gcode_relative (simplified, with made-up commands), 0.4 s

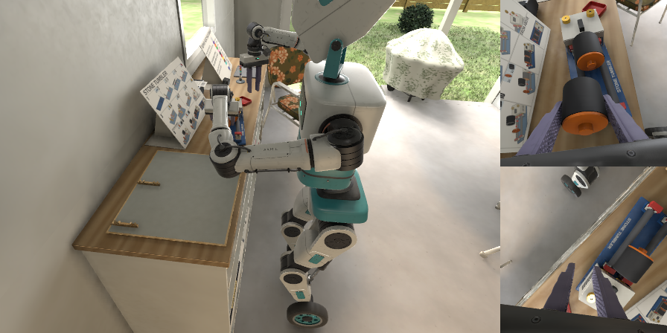R 340 -430 177, 0 0 -100, 82 57 0, 32. L 450 -206 119, 10 -60 -79, -99 -9 -5, 69. Base. Camera 239 837 750, 6 -76 -64, -99 -10 2

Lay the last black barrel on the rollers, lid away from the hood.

T2 G91 G1 X-20.4 Y-54.4 Z-13.5 A-13.9 B1.1 C3.1 S57.3
